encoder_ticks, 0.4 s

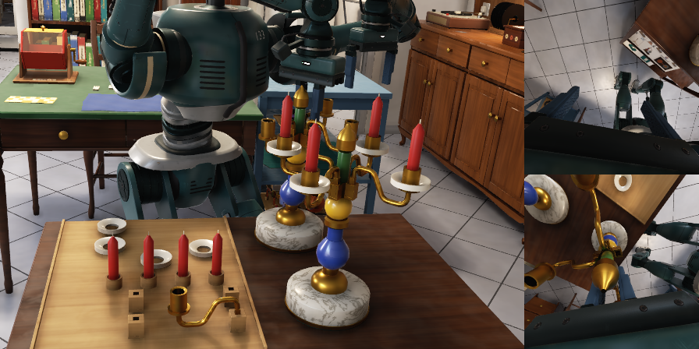R joints 137 12 -122 93 -43 75 129, 420 -28 238, 0 0 -100, -93 -37 0, 20. L joints 136 76 -99 135 -56 108 -117, 260 282 252, 0 0 -100, 0 -100 0, 110. Torso joints 320. Base. Camera 1258 -733 543, -75 55 -36, 57 82 7
3609,2184,662,3107,1561,2897,3516,20,3600,2918,925,3579,1414,3272,714,110,320,0,0,2048

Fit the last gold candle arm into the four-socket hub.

3653,2180,706,3029,1579,3015,3369,23,3599,2918,925,3580,1413,3272,715,110,320,0,0,2048
